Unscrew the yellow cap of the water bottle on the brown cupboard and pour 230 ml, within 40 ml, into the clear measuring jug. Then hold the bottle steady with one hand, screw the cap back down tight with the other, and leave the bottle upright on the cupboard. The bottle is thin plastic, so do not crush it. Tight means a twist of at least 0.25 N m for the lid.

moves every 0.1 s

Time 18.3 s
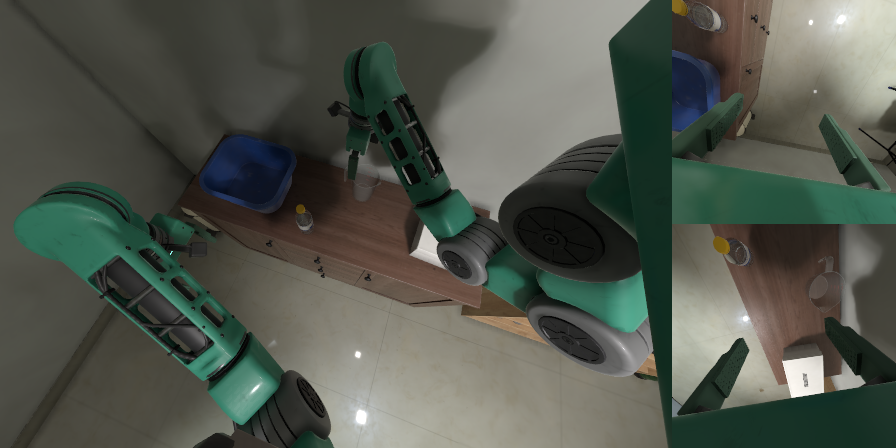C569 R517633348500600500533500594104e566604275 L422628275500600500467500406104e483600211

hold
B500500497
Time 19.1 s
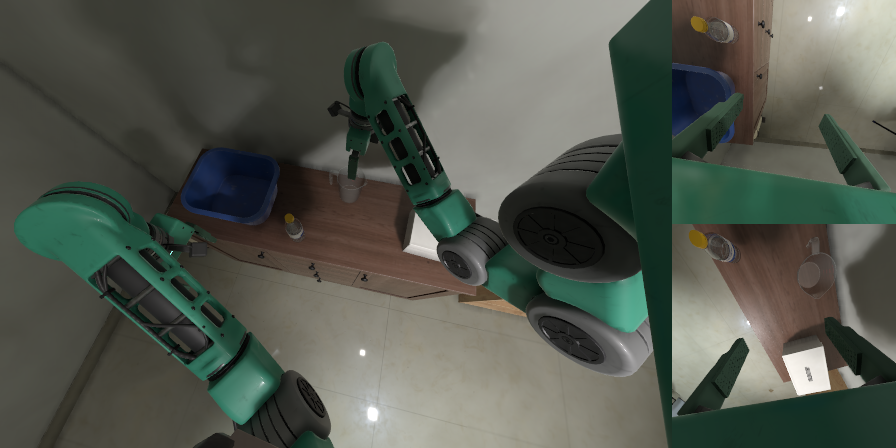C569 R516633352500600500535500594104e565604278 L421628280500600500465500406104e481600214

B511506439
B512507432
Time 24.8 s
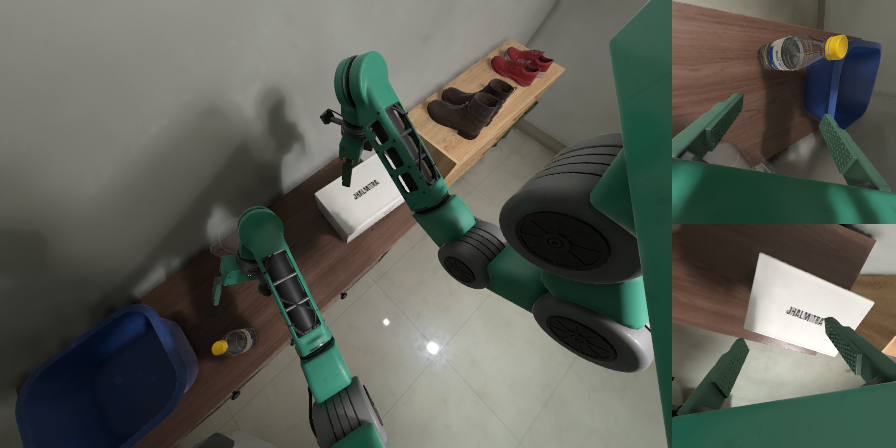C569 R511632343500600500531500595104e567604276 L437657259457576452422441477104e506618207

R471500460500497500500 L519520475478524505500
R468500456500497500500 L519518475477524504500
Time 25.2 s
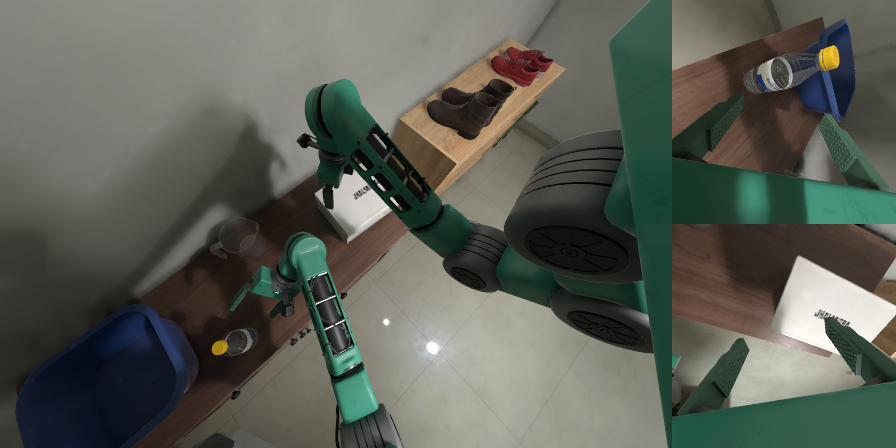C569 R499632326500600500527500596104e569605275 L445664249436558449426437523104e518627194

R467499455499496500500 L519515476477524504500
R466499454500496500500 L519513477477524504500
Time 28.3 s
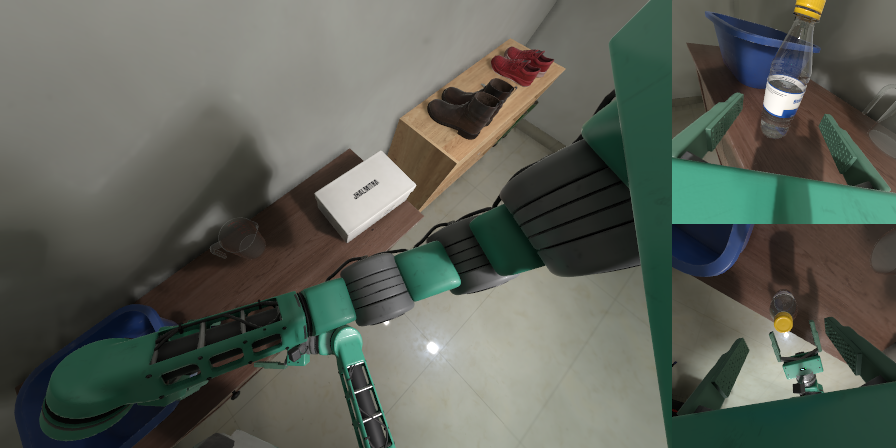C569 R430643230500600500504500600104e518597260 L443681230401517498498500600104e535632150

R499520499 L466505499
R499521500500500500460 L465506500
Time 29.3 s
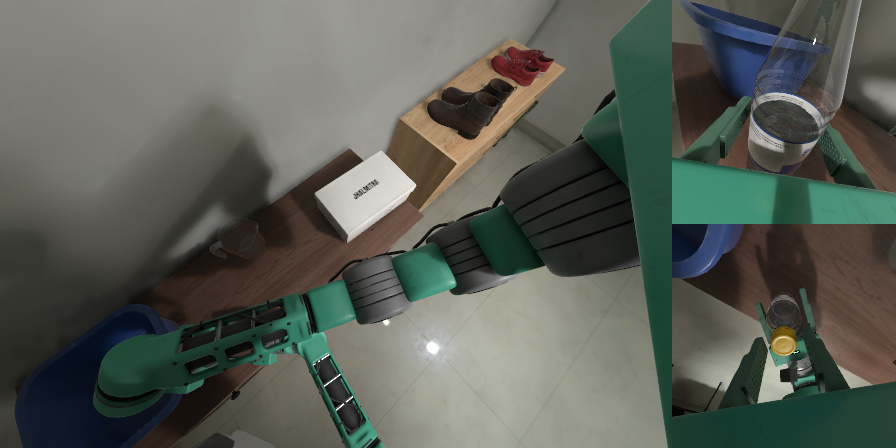C569 R429657230500600500504500600046e519602260 L420685229401517498498500600082e532634161

L500500500
hold
hold
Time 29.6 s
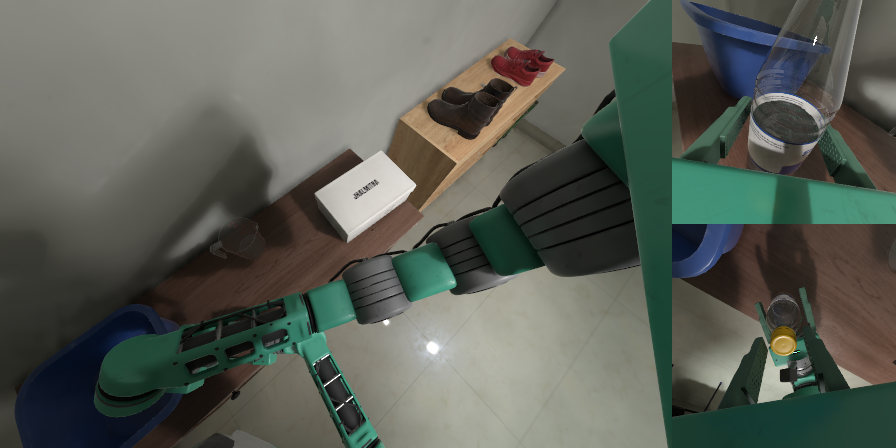C569 R429657230500600500504500600046e519602260 L420685229401517498498500600082e532634161

R500500500500500500476 L500500499500500500474
R501500499
hold
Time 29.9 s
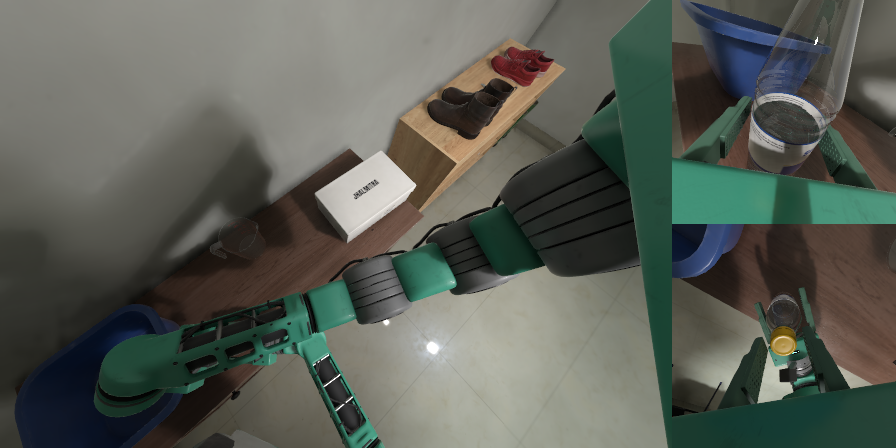C569 R429657230500600500504500600046e519602260 L420685229401517498498500600082e532634161

hold
hold
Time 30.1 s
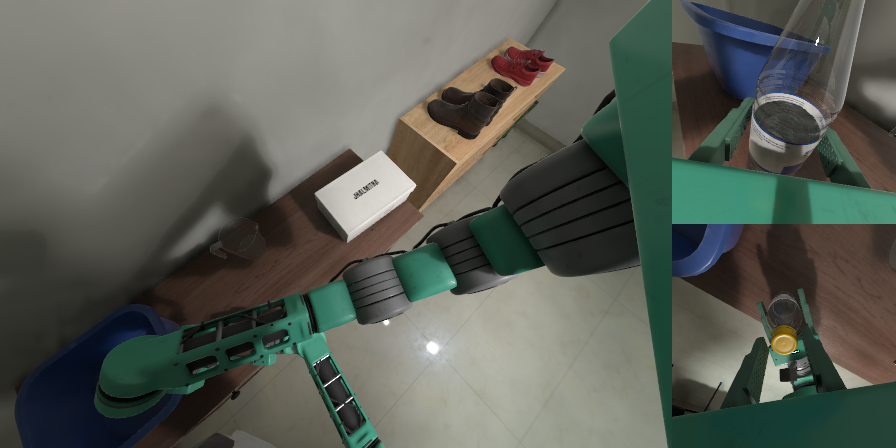C569 R430657229500600500504500600039e519602260 L420685229401517498498500600070e532634161

hold
hold
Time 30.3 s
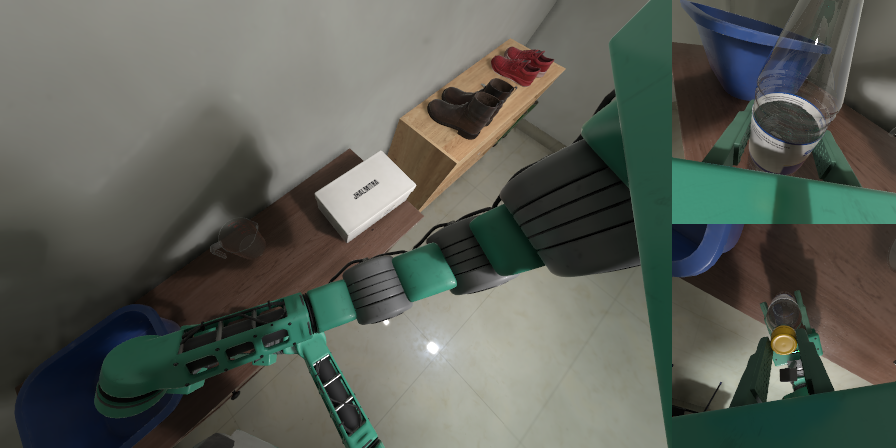C569 R430657229500600500504500600031e519602260 L420685229401517498498500600061e532634161

hold
hold
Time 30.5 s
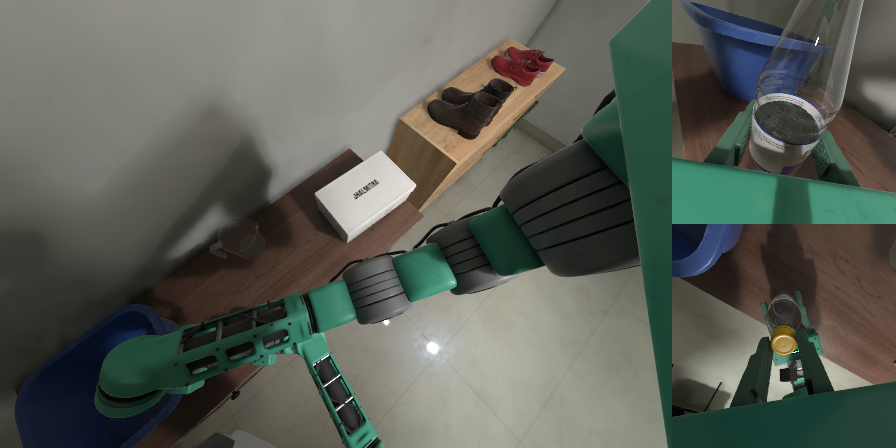C569 R430657229500600500504500600031e519602260 L420685229401517498498500600060e532634161

hold
hold
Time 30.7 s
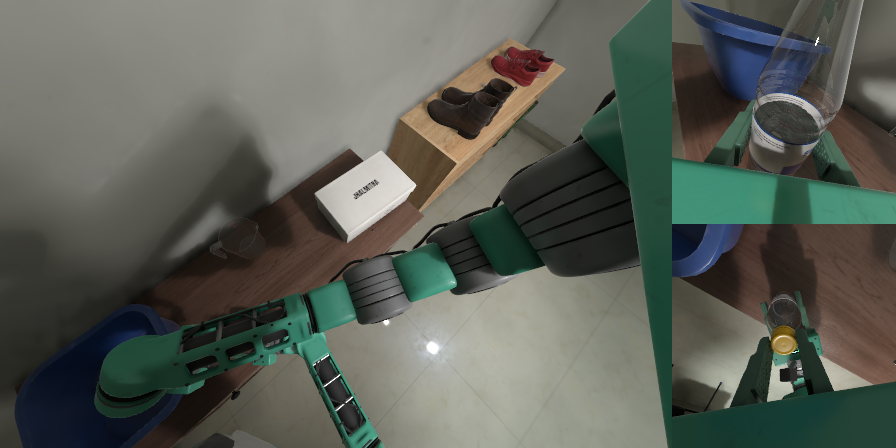C569 R430657229500600500504500600030e519602260 L420685229401517498498500600060e532634161

R500500500500492500500
R500500500500483500500
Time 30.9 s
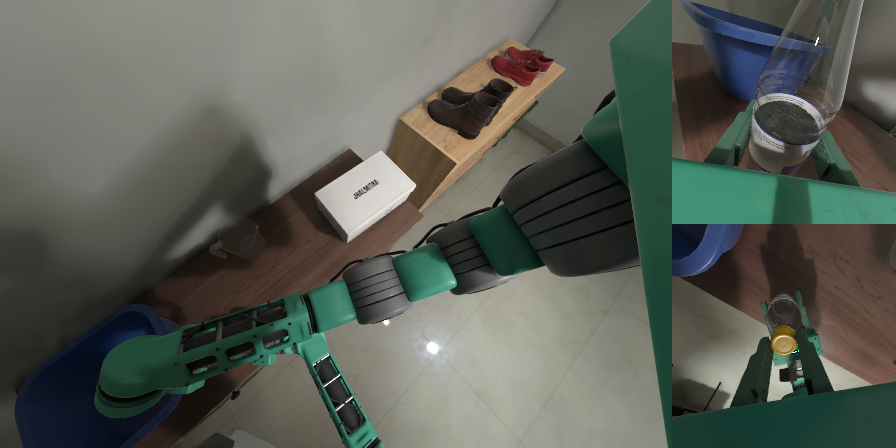C569 R430657229500600500503500600030e519602260 L420685229401517498498500600060e532634161

R500499500500471500500
R500499500500462500500
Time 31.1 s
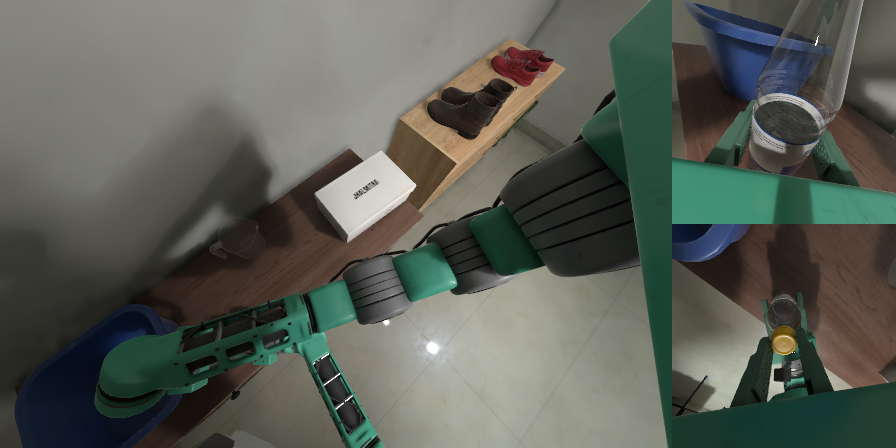C569 R430657229500600500485500599030e519602260 L420685229402517496496500600060e531634162

R500499500500451500500
R500499500500443500500
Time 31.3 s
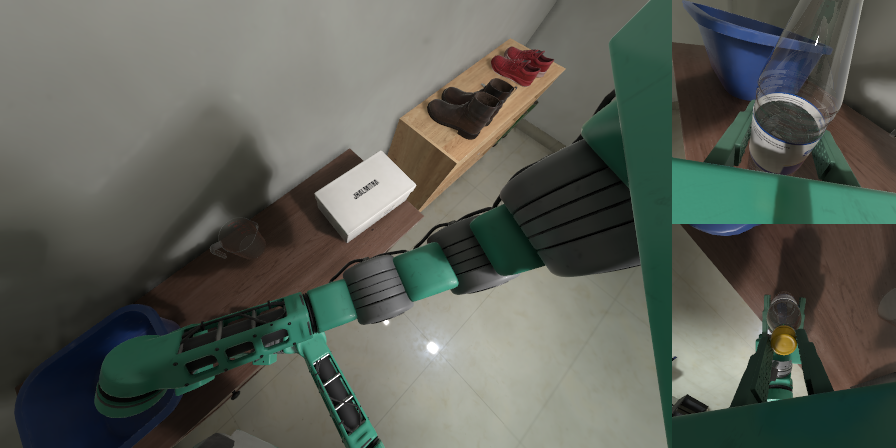C569 R430657230500600500455500589030e519601260 L420685229401517497497500600060e532634161

R500499500500439500500
R500499500500439500500e501491500 L500499500e500500499
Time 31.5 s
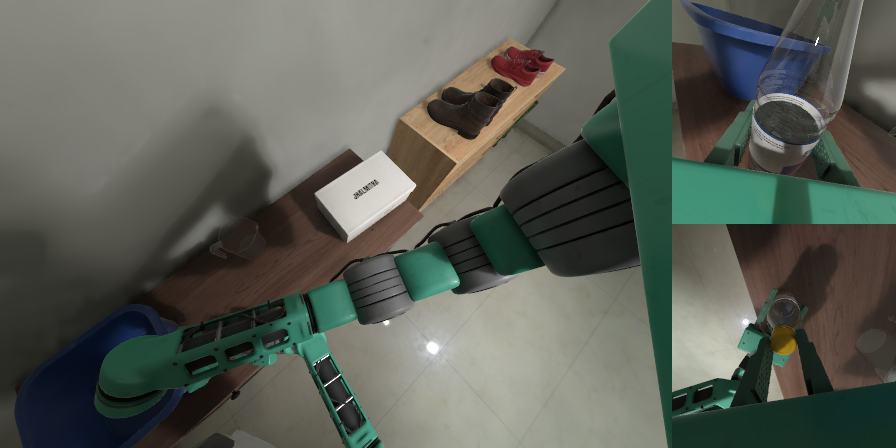C569 R430657230500600500423500564030e519600260 L420685229401517498498500600060e532634161

R500499499500439500500
R500499500500439500500
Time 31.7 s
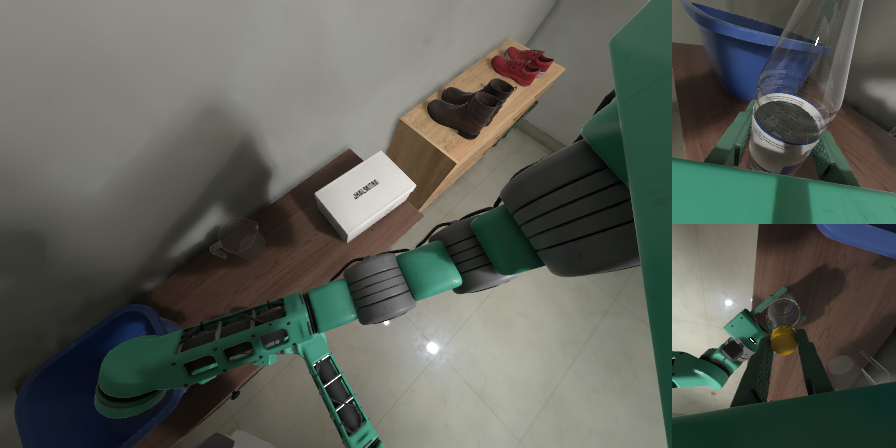C569 R430657229500600500404500527030e519598260 L420685229401517498498500600060e532634161

R499499500500439500500
R500499500500438500500
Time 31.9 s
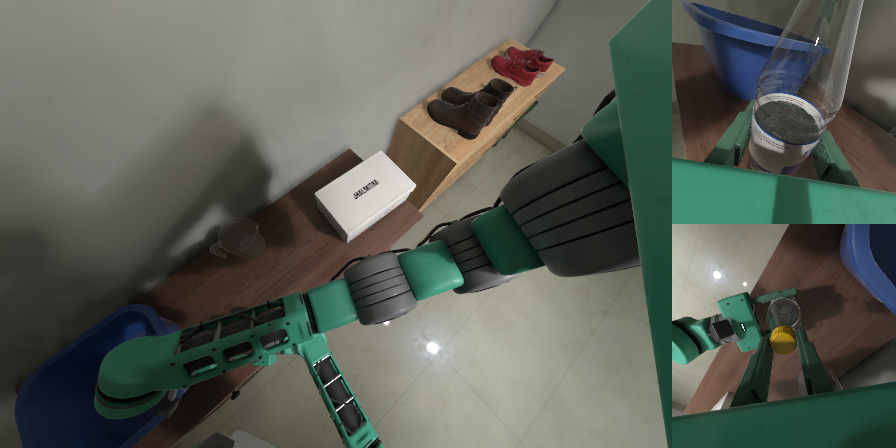C569 R430657229500600500400500496030e519597260 L420685229401517498498500600060e532634161

R500499500500439500500e501490500 Le500500499
R500500500500439500500
